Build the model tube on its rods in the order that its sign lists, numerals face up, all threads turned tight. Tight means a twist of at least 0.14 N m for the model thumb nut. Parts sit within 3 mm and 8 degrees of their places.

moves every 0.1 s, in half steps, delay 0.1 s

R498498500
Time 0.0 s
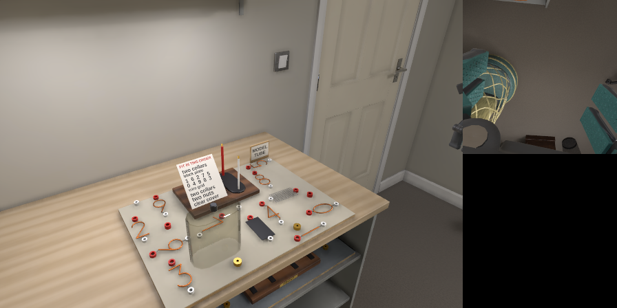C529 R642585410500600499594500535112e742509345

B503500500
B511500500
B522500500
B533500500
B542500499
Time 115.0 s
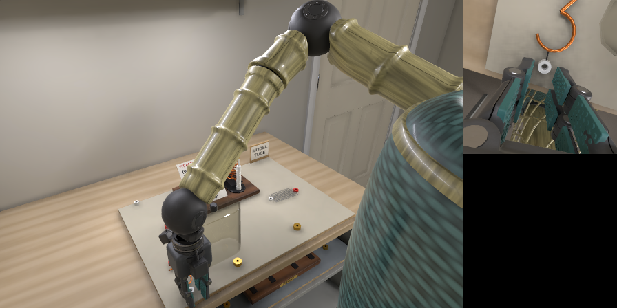C529 R475652364501600499582500558026e544524432

Re501518510
hold
hold
hold
R502500500500500500482
hold
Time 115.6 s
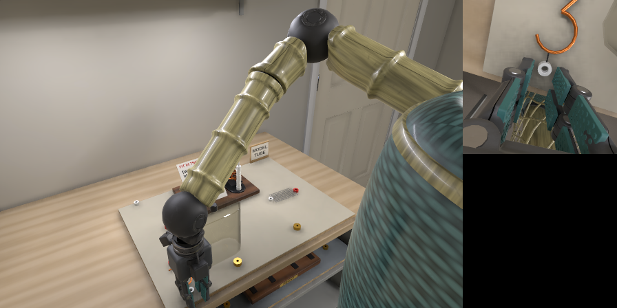C529 R475653364500600499582500557026e544526434

R500500500
hold
hold
hold
R500490500
R500470500
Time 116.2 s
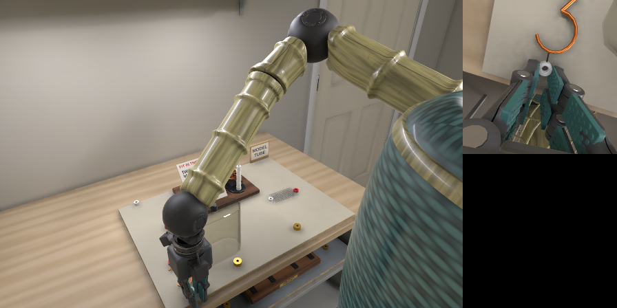C529 R475653364500600499582500557014e544525434

R500442500e520472503
R500416500e532462508
R500394502e540450506
R502384502500500498500e542448505
R504386506e546450507
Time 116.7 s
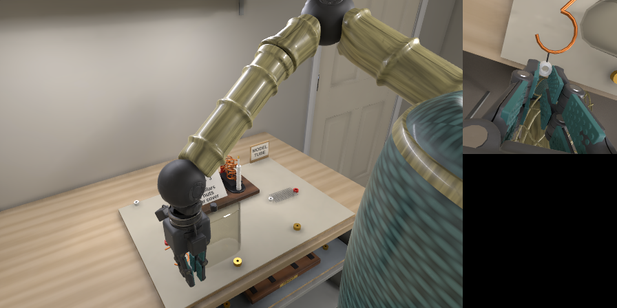C529 R475629365500600500582500557014e554514435

R505396514e548456509
R512418537e555468519
R520442567e566482534
R528464594500502500500e577494545
R533476608e583500549
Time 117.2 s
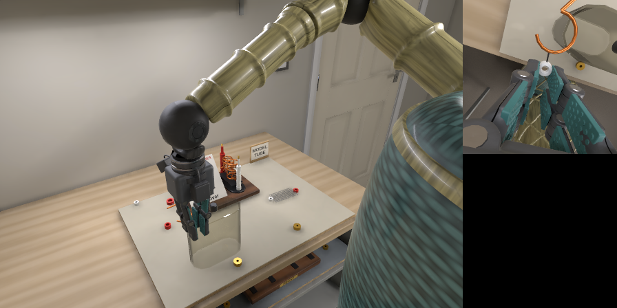C529 R479609378500600500582500557014e571506442

R537482614e585506547
R537492616500502498500e583510545
R537500614e578514541
R537504616502502500500e576516537
R535508616502502500500e572520532
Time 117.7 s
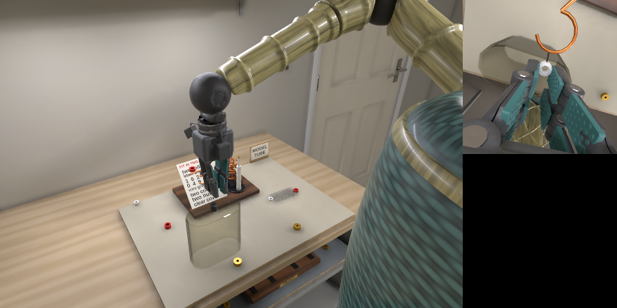C529 R489607410501600499583500556014e594510455

R535508614e568522530
R535510614502502500500e567520526
R535512614502504500500e563522524
R535512612e557526522
R532512604e549522517
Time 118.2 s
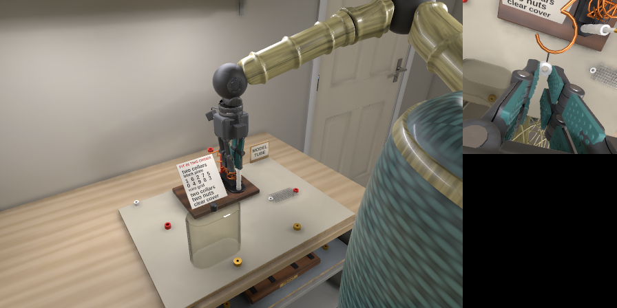C529 R499610442500600499584500554014e612517463

R527512584e535518512
R519510557e524512507
R508506531e510508505
R501502510
hold
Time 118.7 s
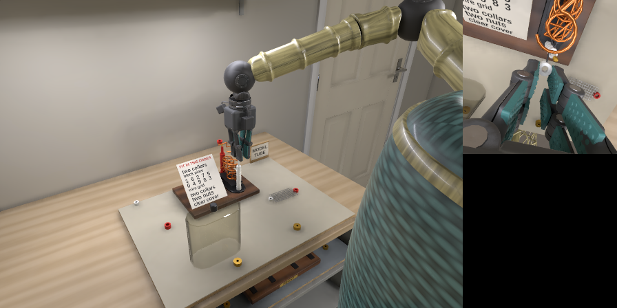C529 R503612456500600499584500554014e618520465

hold
R500498500500502500500
hold
hold
R503506512500502500500
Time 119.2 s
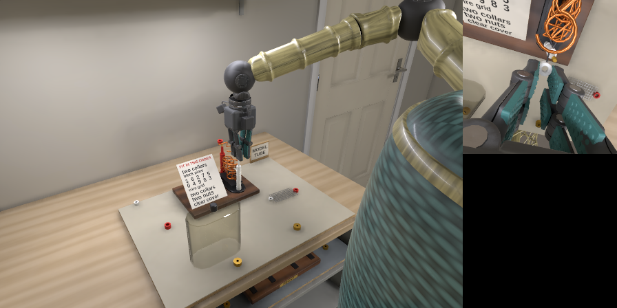C529 R503612456500600499585500553014e618520465

R507510522500504500500
R507508516
hold
hold
R498498498
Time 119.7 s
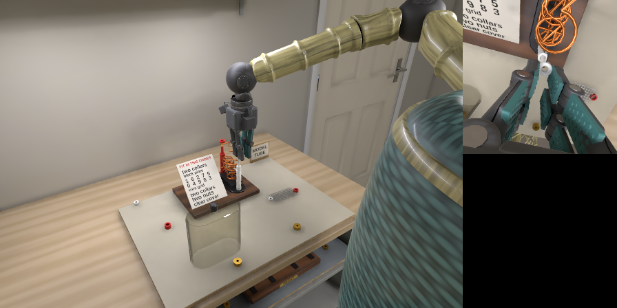C529 R504614459500600499586500552014e619521465

hold
hold
R500506500
R500512500500498500500
R500516500
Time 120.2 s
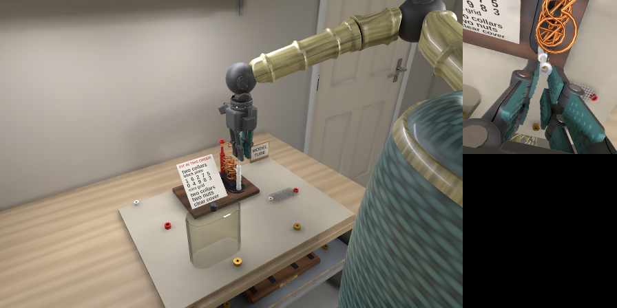C529 R504615459500600499585500552014e619521465

R500516500e500512504
R500516498e500516506
R500518498e500512504
R500524500
R498526500
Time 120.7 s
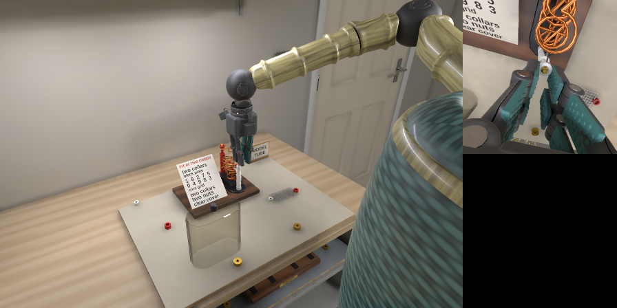C529 R504620459501600499585500553014e618525466

R498524500
R500520500
R500512500
hold
hold
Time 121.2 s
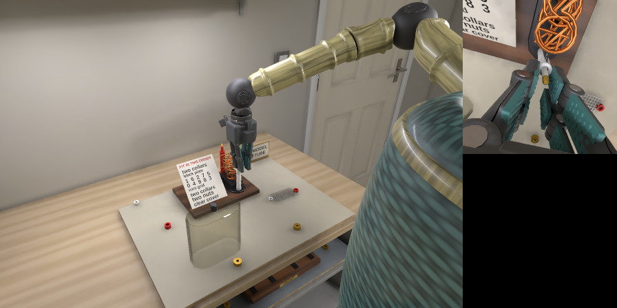C529 R504625459500600499585500553014e617526467

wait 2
R500500498500500500532
hold
R500500500
hold
R500494500
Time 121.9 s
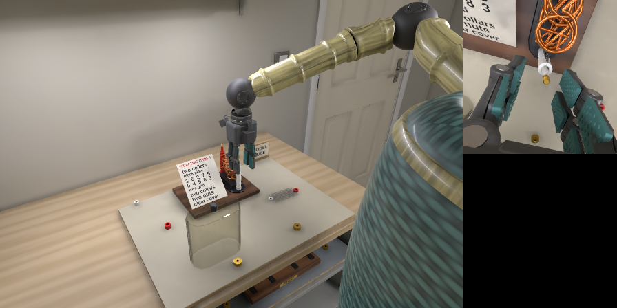C529 R504625459500600499585500553046e617526467

R500480500e508498500
R500460498500502500500
R504442498500506500500
R508434498500512500500e521468489
R518448499498524500500
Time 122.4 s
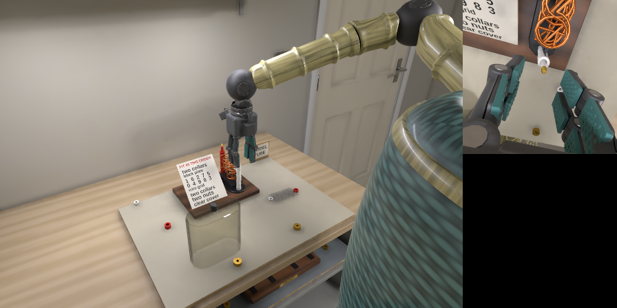C529 R505615459500600499587500550046e620521465

R530470502498540500500
R540488502500556500500e537470488
R546504499500566500500e539474488
R550528499500572500500e537484492
R552552501500572500500e530492496
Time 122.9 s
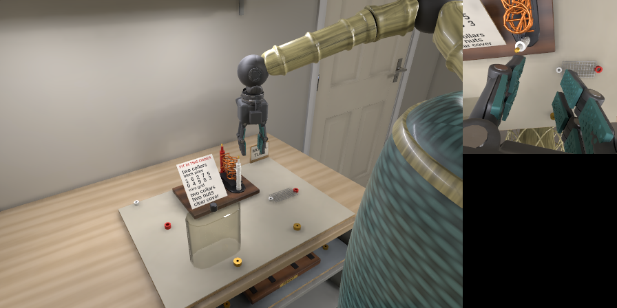C529 R515610459499600499600501504046e630514462

R554574501500574500500e524504501
R554586501500576500500e520508503
R554590499500576500500e514508503
R552586499500574500500e512510505
R548578501500568500500e508512504
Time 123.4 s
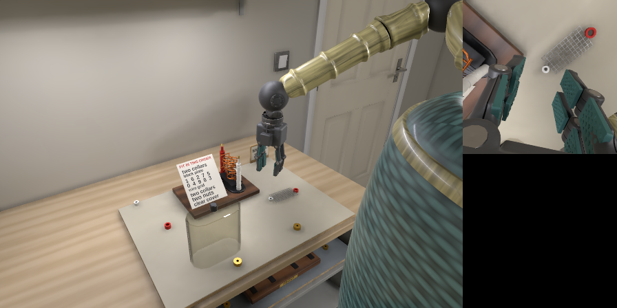C529 R529632460499600499578500438046e635516463

R542568501500560500500e506510504
R530548500500542500500e504508504
R518528499500526500500
R508512498500512500500
hold
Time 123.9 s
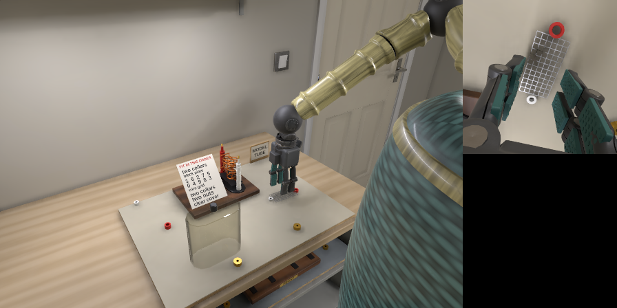C529 R538646460499600499546500411046e636517464

hold
hold
hold
R498512500500500498509
R500526500
R500528500
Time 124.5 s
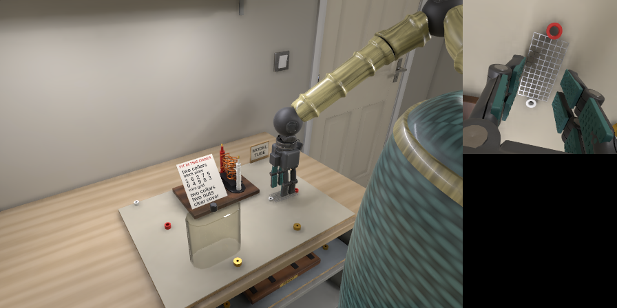C529 R538649460500600499546500411054e634518465

R500522500e494516506
R500518498e496516506
R500516498
hold
R498502500
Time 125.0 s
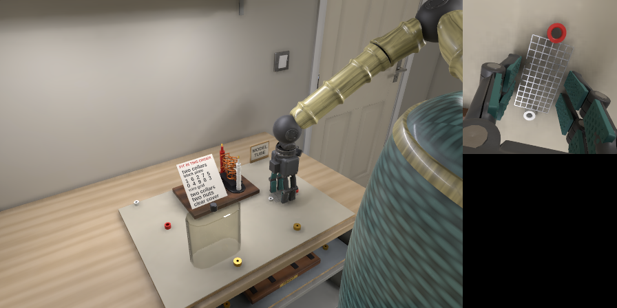C529 R538654460500600499546499411055e633521466

hold
hold
R500498500500500500486
hold
hold
hold
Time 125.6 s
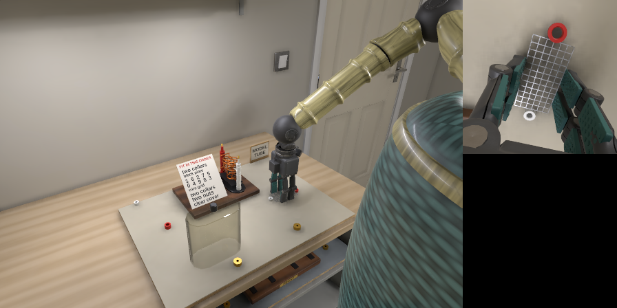C529 R538653460500600499546500411044e633521466

R498498500
R496484500500496500500
R492464502500488500500
R478438507500472498500e508484493
R463420514498456498500e506486494
R453408519498442500500e500484492
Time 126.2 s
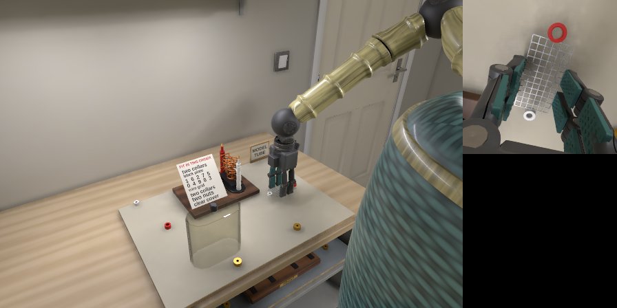C529 R535643461500600499559499419044e634518464

R447402521500434500500e496484494
R445400521500432500500e490486493
R445402521500432500500e484488495
R447416521500432500500e480496499
R447434521500432500500e472504502
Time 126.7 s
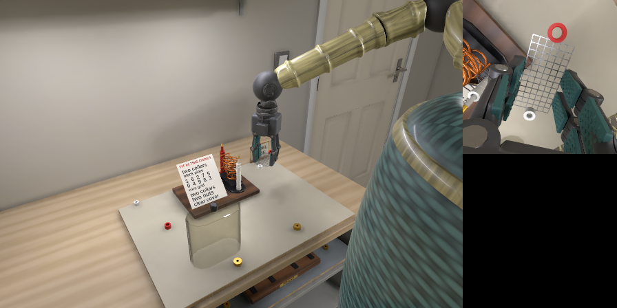C529 R520617467500600499595499469044e631514463

R443462523500428500500e461520510
R438486524500424500500e453532513
R441504522502428500500e451534513
R449512521502436500500e457536513
R463512514502452500500
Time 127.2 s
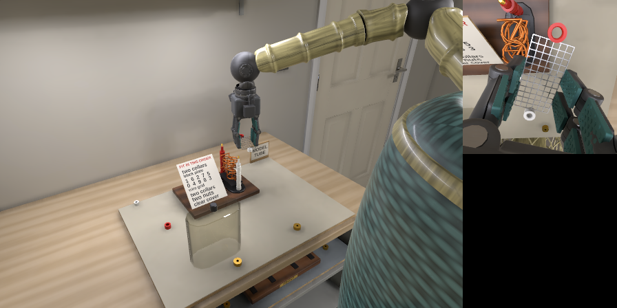C529 R505610473501600499594499535044e619522466

R477512509500468502500
R488508503500484502500
hold
hold
hold
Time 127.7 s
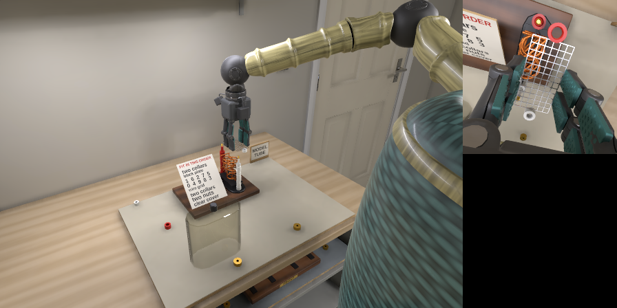C529 R500612474500600499584500554044e616524466

R486504495
R475508490
R475510490e476510501
R482512493
R492514498
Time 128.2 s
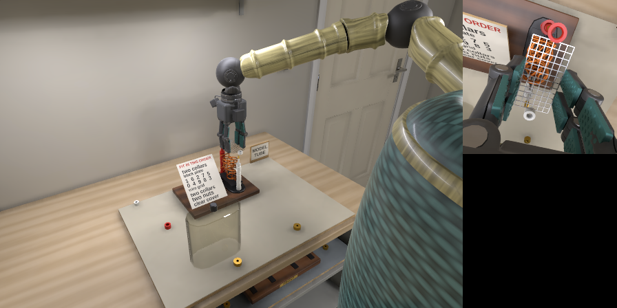C529 R496614473501600499584500554044e611526466

R498516500
R500516500
R500516498
R500516500
R500520500
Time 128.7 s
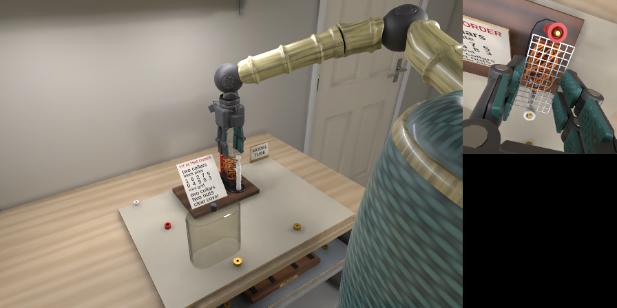C529 R495619473500600499584500554044e610528467

R500520500e500518506
R500518500e500514504
R500512500
hold
R500500498
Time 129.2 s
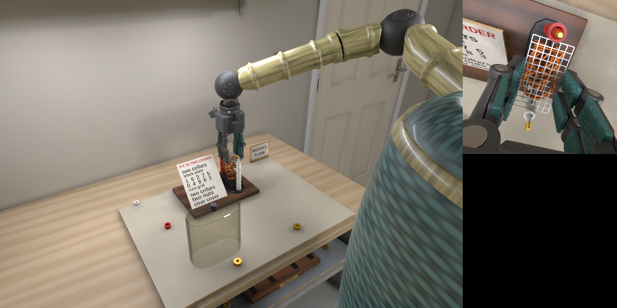C529 R495623473500600499584500554044e610530467

hold
R500500500500500500510
R500500500500500500505
hold
hold
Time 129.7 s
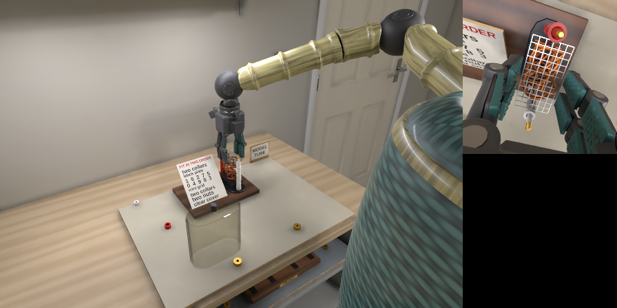C529 R495623473500600499584500554050e610530467

R500496498
R500482498
R498464498
R489446489500506500500e498476492
R477438477500514500500e489470487
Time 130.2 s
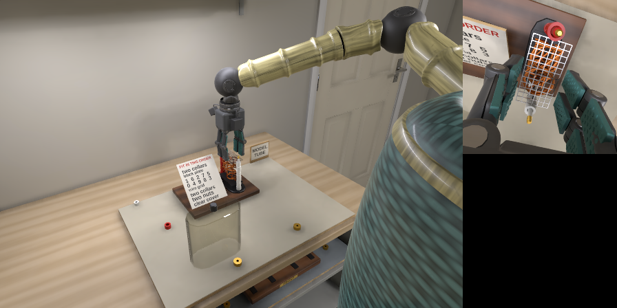C529 R495618472500600499585500553050e610526466

R459458457500526500500e465468482
R440488440500536500500e441478480
R428518429500542500500e425490479
R426542425500544500500e417502479
R428554425500546500500e413508477
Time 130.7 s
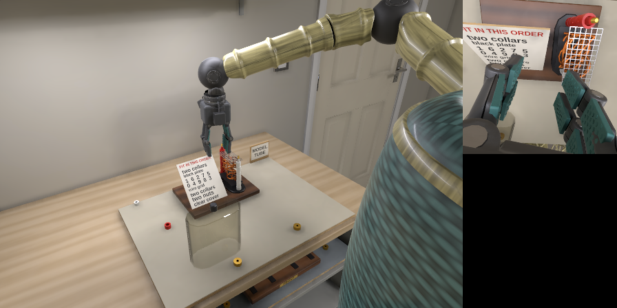C529 R481613458500600499597500525050e594522461

R428554425500546502500e412508473
R428554425500544502500e414508469
R430558426500544500500e412516467
R434564430500542500500e414524467
R436570436500540502500e418528465
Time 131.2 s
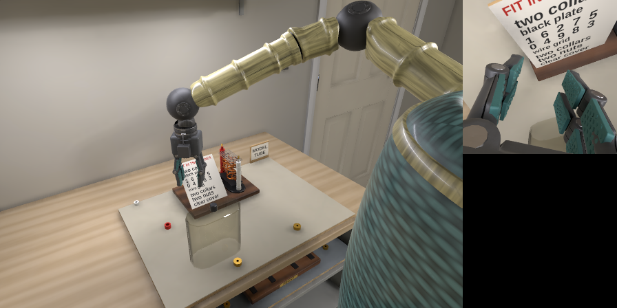C529 R462629438501600499598499482050e569526452

R444568440500536502500e426528465
R451560449500530502500e436526468
R462542462500522502500e453520475
R476528474500516502500e469516484
R491514489
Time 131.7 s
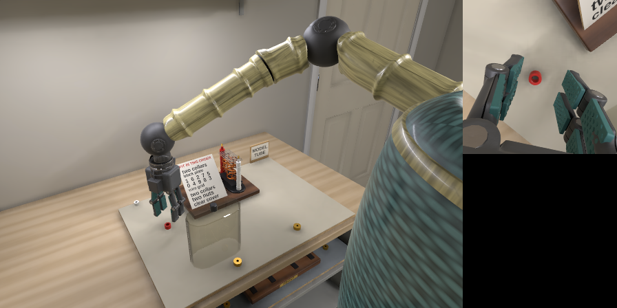C529 R448645424501600499589499455050e553532444

hold
hold
R500498500
hold
hold
R500512500
